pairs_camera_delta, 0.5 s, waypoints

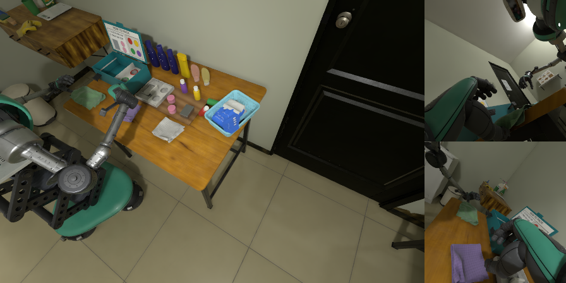R -448 -196 945, -22 20 96, -63 -78 2, 40, tips 15 20 124, 21 74 125, 4 75 125, -12 75 122, -27 77 109. L -838 -322 1179, 94 35 -3, -14 45 88, 74, tips 15 -2 124, 21 -92 126, 4 -91 125, -13 -92 122, -27 -93 108. Base. Camera 1528, -7 -51 -86

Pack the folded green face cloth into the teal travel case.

R: position x=+0 y=+0 z=+0 grip=-1 thumb thumb_x=+0 thumb_y=+0 thumb_z=+0 index index_x=+0 index_y=+0 index_z=+0 middle middle_x=+0 middle_y=-1 middle_z=+0 ring ring_x=+0 ring_y=+0 ring_z=+0 little little_x=+0 little_y=+0 little_z=+0 | L: position x=-1 y=+2 z=+2 grip=-13 thumb thumb_x=+0 thumb_y=-8 thumb_z=+0 index index_x=+0 index_y=+6 index_z=+0 middle middle_x=+0 middle_y=+8 middle_z=+0 ring ring_x=+0 ring_y=+8 ring_z=+0 little little_x=+0 little_y=+9 little_z=+2 | base forward=+0 left=+0 turn_left=+0.0
